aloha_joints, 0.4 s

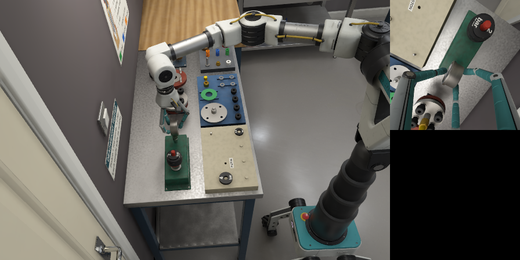R joints 87 28 -89 50 -92 87 -159, 697 -191 156, 0 0 -100, 100 2 0, 40, tips 0 -28 200, 21 14 201, -21 14 200. Torso joints 450. Base. Camera 565 633 1145, 3 -63 -78, -100 2 -6
[1.517, 0.485, -1.561, 0.871, -1.603, 1.522, -2.770, 0.23, 0.000, -0.028, 0.200, 0.021, 0.014, 0.201, -0.021, 0.014, 0.200, 0.450, 0.000, 0.000, 0.000]

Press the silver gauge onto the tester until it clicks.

[1.550, 0.483, -1.555, 0.868, -1.595, 1.558, -2.772, 0.48, 0.000, -0.049, 0.200, 0.042, 0.024, 0.200, -0.043, 0.024, 0.200, 0.450, 0.000, 0.000, 0.000]
